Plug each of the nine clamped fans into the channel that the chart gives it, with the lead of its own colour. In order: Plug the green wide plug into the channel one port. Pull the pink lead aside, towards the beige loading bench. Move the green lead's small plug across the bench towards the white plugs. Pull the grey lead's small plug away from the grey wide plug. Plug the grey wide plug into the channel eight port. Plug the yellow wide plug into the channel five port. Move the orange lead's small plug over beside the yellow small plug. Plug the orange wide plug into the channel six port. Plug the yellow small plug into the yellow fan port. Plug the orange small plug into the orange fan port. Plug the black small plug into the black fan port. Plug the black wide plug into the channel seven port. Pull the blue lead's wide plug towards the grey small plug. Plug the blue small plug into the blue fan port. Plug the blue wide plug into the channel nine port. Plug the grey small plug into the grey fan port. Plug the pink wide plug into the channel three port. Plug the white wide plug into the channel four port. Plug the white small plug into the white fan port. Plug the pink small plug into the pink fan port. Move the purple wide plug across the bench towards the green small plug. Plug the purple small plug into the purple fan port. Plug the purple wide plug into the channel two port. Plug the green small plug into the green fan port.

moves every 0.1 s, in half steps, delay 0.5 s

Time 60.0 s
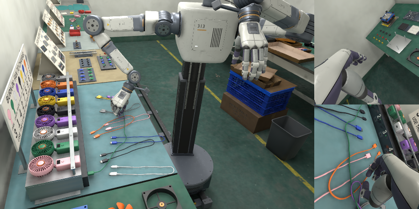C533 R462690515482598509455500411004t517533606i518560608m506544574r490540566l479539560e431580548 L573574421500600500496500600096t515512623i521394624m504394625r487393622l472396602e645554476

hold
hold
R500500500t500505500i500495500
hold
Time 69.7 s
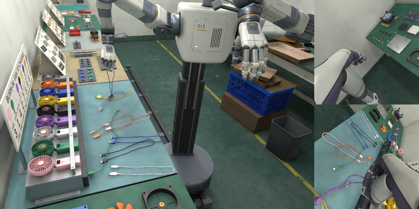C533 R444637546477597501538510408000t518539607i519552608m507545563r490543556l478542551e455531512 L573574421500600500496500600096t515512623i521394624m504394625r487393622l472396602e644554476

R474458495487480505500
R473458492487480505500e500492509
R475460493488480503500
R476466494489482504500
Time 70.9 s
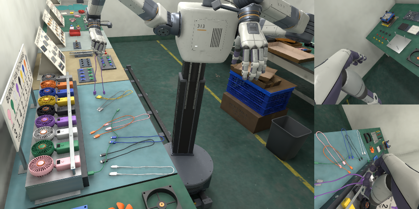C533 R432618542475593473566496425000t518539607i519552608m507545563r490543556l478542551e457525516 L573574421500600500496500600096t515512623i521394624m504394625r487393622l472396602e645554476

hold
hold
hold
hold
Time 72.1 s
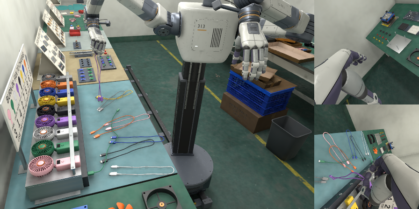C533 R430618547476594478570501429000t518539607i519552608m507545563r490543556l478542551e456526517 L573574421500600500496500600096t515512623i521394624m504394625r487393622l472396602e645554476

R475500568525478502500
R475502568525478502500
R473502567524476500500
R472504569525476498500
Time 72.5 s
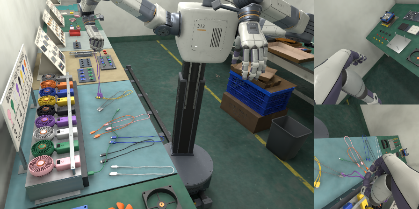C533 R425618560478597488580510440000t518539607i519552608m507545563r490543556l478542551e451530518 L573574421500600500496500600096t515512623i521394624m504394625r487393622l472396602e645554476

R471506566524476495500
R471508566524476495500
R469508565525476493500
R469508565527476494500
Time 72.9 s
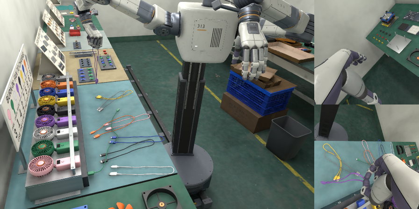C533 R420618576478598501588520457000t518539607i519552608m507545563r490543556l478542551e447537520 L573574421500600500496500600096t515512623i521394624m504394625r487393622l472396602e645554476

R469506565527474494500
R472506564525474493500
R475506557522478494500
R479506548519482497500
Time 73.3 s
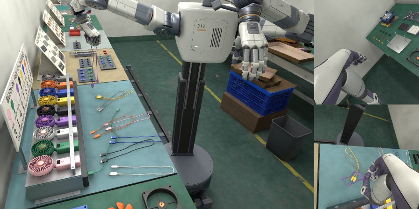C533 R415619587480597512594522473000t518539607i519552608m507545563r490543556l478542551e443541522 L573574421500600500496500600096t515512623i521394624m504394625r487393622l472396602e645554476

R488504527512490498500
R495500511
hold
R500498500
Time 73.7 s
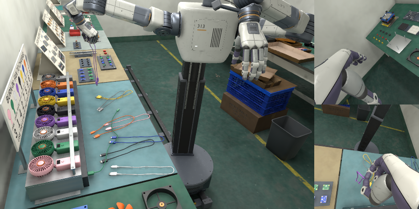C533 R409621600482595524598521493000t518539607i519552608m507545563r490543556l478542551e440548525 L573574421500600500496500600096t515512623i521394624m504394625r487393622l472396602e645554476

hold
hold
hold
hold
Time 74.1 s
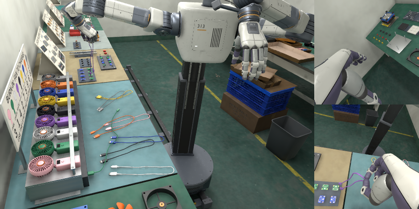C533 R407621605481594530598519500000t518539607i519552608m507545563r490543556l478542551e438552526 L573574421500600500496500600096t515512623i521394624m504394625r487393622l472396602e645554476

hold
hold
hold
hold
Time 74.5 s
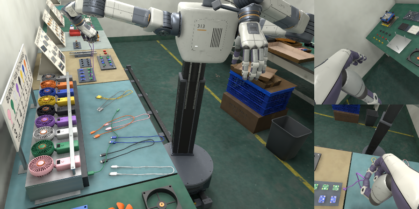C533 R407621605481594530598520500000t518539607i519552608m507545563r490543556l478542551e438552526 L573574421500600500496500600096t515512623i521394624m504394625r487393622l472396602e645554476

hold
hold
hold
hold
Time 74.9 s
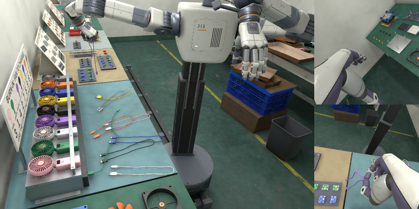C533 R407621605481594530598520500000t518539607i519552608m507545563r490543556l478542551e438552526 L573574421500600500496500600096t515512623i521394624m504394625r487393622l472396602e645554476

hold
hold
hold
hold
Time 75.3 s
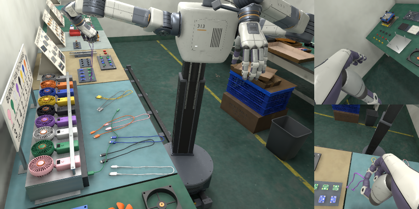C533 R407621605481594530598520500000t518539607i519552608m507545563r490543556l478542551e438552526 L573574421500600500496500600096t515512623i521394624m504394625r487393622l472396602e645554476

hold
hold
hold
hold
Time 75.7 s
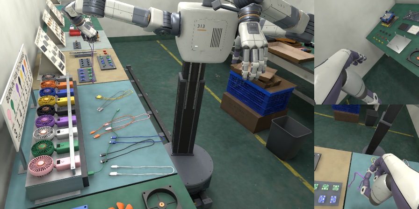C533 R407621605481594530598520500000t518539607i519552608m507545563r490543556l478542551e438552526 L573574421500600500496500600096t515512623i521394624m504394625r487393622l472396602e645554476

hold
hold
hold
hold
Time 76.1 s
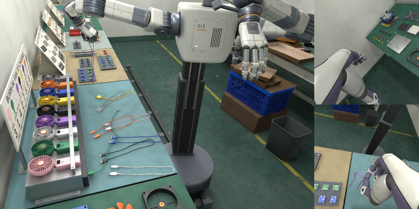C533 R407621605481594530598520500000t518539607i519552608m507545563r490543556l478542551e438552526 L573574421500600500496500600096t515512623i521394624m504394625r487393622l472396602e645554476

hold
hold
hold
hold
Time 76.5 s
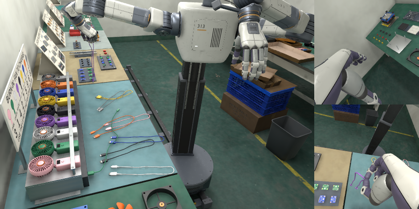C533 R407621605481594530598520500000t518539607i519552608m507545563r490543556l478542551e438552526 L573574421500600500496500600096t515512623i521394624m504394625r487393622l472396602e645554476

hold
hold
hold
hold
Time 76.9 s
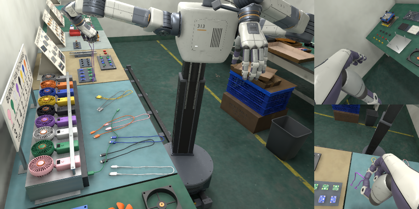C533 R407621605481594530598520500000t518539607i519552608m507545563r490543556l478542551e438552526 L573574421500600500496500600096t515512623i521394624m504394625r487393622l472396602e645554476

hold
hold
R502510496
R502520495
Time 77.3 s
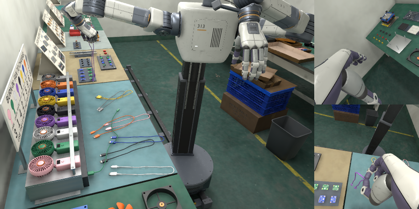C533 R407621605481594530598520500000t518539607i519552608m507545563r490543556l478542551e438552526 L573574421500600500496500600096t515512623i521394624m504394625r487393622l472396602e645554476

R503526493
R503526493
R504526495
R504526495
R504526495
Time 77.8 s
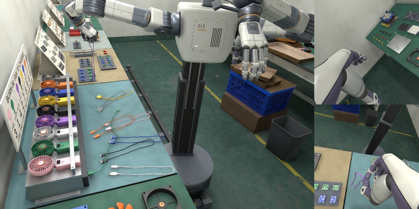C533 R407622605481594530598520500000t518539607i519552608m507545563r490543556l478542551e438552526 L573574421500600500496500600096t515512623i521394624m504394625r487393622l472396602e645554476

R507528494500498500500
R520530500
R536534507498498499500
R549538513497498497500
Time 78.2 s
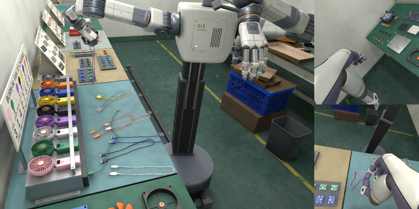C533 R408627604481594530598520500000t518539607i519552608m507545563r490543556l478542551e438552526 L573574421500600500496500600096t515512623i521394624m504394625r487393622l472396602e645554476

R555542513495498496500
R555542515497498497500
R553544514497498497500
R552544516495498496500e493502521
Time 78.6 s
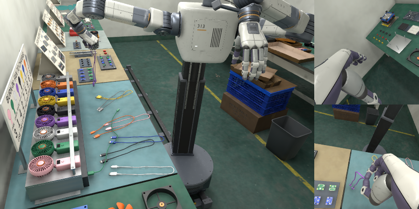C533 R409632603481594530598520501000t518539607i519552608m507545563r490543556l478542551e438553526 L573574421500600500496500600096t515512623i521394624m504394625r487393622l472396602e645554476

R552544516495498496500
R551544518495496496500
R551544518496496494500
R551546518
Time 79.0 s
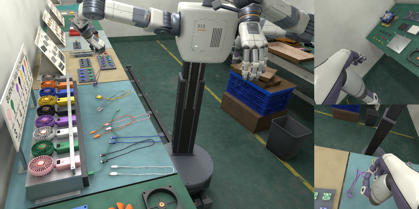C533 R419640606482595527598518502000t518539607i519552608m507545563r490543556l478542551e437554526 L573574421500600500496500600096t515512623i521394624m504394625r487393622l472396602e645554476

R549548517497498497500
R550548515495498496500
R547548516495498496500
R547550516495498496500
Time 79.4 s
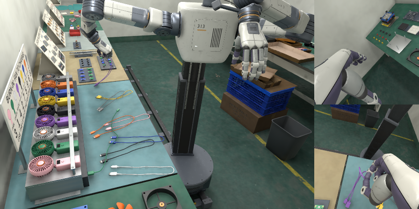C533 R429648609484596524599515503000t518539607i519552608m507545563r490543556l478542551e436555530 L573574421500600500496500600096t515512623i521394624m504394625r487393622l472396602e645554476

R545552517495496496500
R545552517495496496500
R543552517495498496500
R544552515495498496500
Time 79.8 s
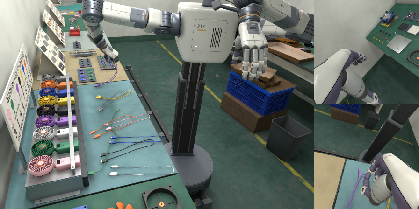C533 R439658612487597522599513505000t518539607i519552608m507545563r490543556l478542551e434559535 L573574421500600500496500600096t515512623i521394624m504394625r487393622l472396602e645554476

R544554515496496494500
R541556516495496496500
R539556515493496495500
R537558514493496495500
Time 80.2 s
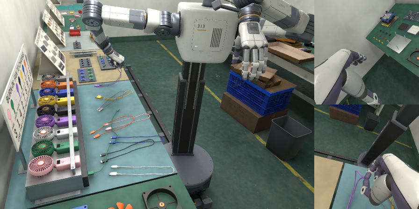C533 R448668615489598518599510507000t518539607i519552608m507545563r490543556l478542551e432565541 L573574421500600500496500600096t515512623i521394624m504394625r487393622l472396602e645554476

R536560513494496493500
R531560514493496495500
R531560514493496495500
R524556510
